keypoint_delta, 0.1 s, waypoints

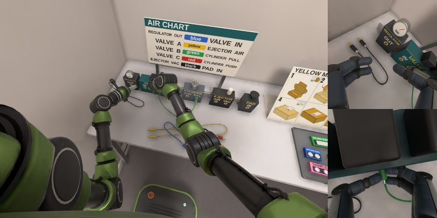R -24 740 591, 12 93 33, 94 0 -33, 6, tips 0 -10 125, 12 13 131, -12 13 130. L -204 670 547, 0 70 71, 87 -35 34, 40, tips 0 30 130, 12 -28 131, -12 -28 131. Base. Camera 781, 0 84 54, 100 0 0

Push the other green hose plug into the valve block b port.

R506485489465501513538500487t500479504i500517500m500516500 L482514510493499504493507490t500500500i500500500m500500500 B500500500
